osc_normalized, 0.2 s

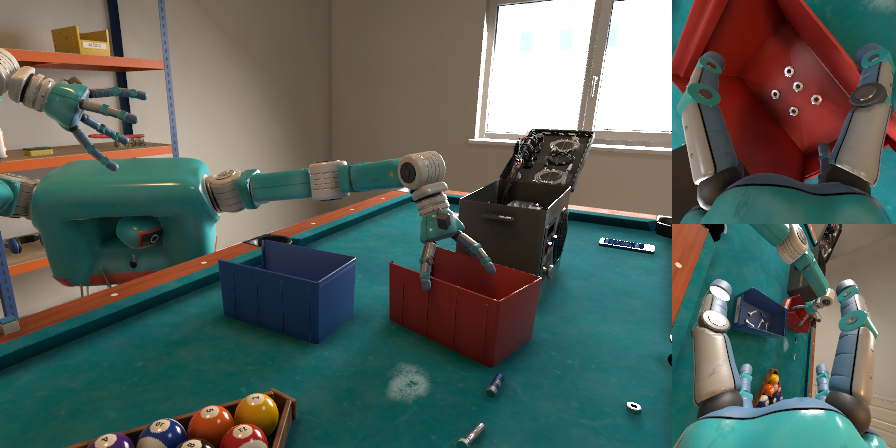R 447 116 375, -19 87 -45, 88 36 31, 126, tips 0 -73 123, 72 0 123, 0 72 123, -72 0 123. L 598 708 107, 38 23 -90, 52 -86 0, 126, tips 0 85 115, 77 0 120, 0 -86 114, -77 0 120. Camera 1338 349 433, -95 17 -27, 17 99 0

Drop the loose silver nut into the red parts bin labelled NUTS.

[0.000, 0.000, 0.000, 0.000, 0.000, 0.000, -1.00, 0.000, 0.000, 0.000, 0.000, 0.000, 0.000, 0.000, 0.000, 0.000, 0.000, 0.000, 0.000, 0.000, 0.000, 0.000, 0.000, 0.000, 0.000, -1.00, 0.000, -0.002, 0.006, 0.000, 0.000, 0.000, 0.000, -0.015, -0.007, 0.000, 0.000, 0.000]
